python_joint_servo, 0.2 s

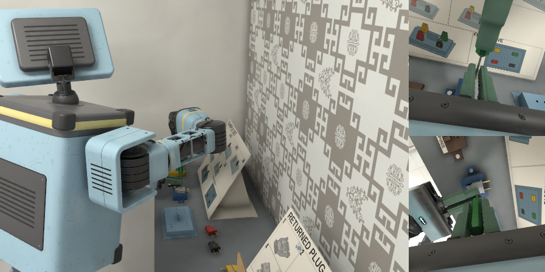R joints 100 11 -96 72 -90 84 -154, 524 -33 134, 0 0 -100, 58 -82 0, 18. L joints 28 10 -34 95 -130 28 -33, 520 -29 75, 63 -75 -20, -77 -64 -1, 7. Torso joints 499. Base. Camera -632 -897 812, 79 51 -35, 55 -84 1
right.servo_j([1.748, 0.191, -1.673, 1.260, -1.567, 1.463, -2.687])
right.gripper.move(0.018)
left.servo_j([0.481, 0.178, -0.587, 1.661, -2.274, 0.494, -0.571])
left.gripper.move(0.007)
torso.move(0.499)
base.move(0.000, 0.000, 0.000)

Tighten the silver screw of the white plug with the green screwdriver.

right.servo_j([1.746, 0.190, -1.674, 1.259, -1.567, 1.462, -2.688])
right.gripper.move(0.000)
left.gripper.move(0.004)
